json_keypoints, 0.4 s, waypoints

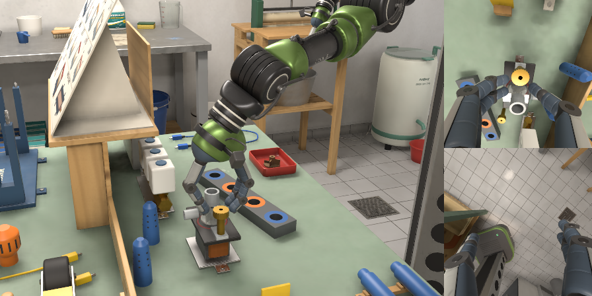R 326 -442 172, 16 -7 -99, -24 -97 3, 126, tips 0 -75 146, 12 74 147, -12 74 147. L 344 653 121, 0 0 -100, 82 58 0, 32, tips 0 26 146, 12 -23 146, -12 -23 146. Base. Camera 120 1375 548, 27 -88 -39, -96 -29 1
{"right": {"points": [307.4, -433.9, 290.1, 343.9, -370.8, 170.0, 309.1, -512.7, 173.8], "thumb": [0.0, -74.8, 145.6], "index": [11.5, 73.6, 146.7], "middle": [-11.5, 73.6, 146.7]}, "left": {"points": [344.3, 652.7, 240.7, 365.0, 667.8, 120.7, 322.8, 638.1, 120.7], "thumb": [0.0, 25.9, 145.6], "index": [11.5, -22.8, 146.2], "middle": [-11.5, -22.8, 146.3]}, "base": [0.0, 0.0, 0.000]}

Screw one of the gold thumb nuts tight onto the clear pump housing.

{"right": {"points": [307.3, -434.0, 290.3, 343.7, -370.7, 170.3, 308.9, -512.6, 173.9]}, "left": {"points": [335.7, 670.2, 242.9, 356.0, 684.5, 122.9, 315.0, 655.9, 123.0], "thumb": [0.0, 24.4, 145.1], "index": [11.5, -23.2, 146.2], "middle": [-11.5, -23.3, 146.3]}, "base": [0.2, -1.0, 0.000]}
